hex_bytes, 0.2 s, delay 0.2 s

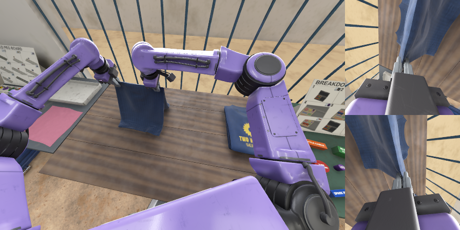R -76 375 463, 7 92 39, 16 -39 91, 7. L -283 375 500, 7 92 39, -16 40 -90, 8. Base. Head -15 52. Camera 639, 0 79 62, 100 0 0

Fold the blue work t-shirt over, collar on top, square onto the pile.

8008B571D78F80C806EF680374C7268897FB802E98800800800800800
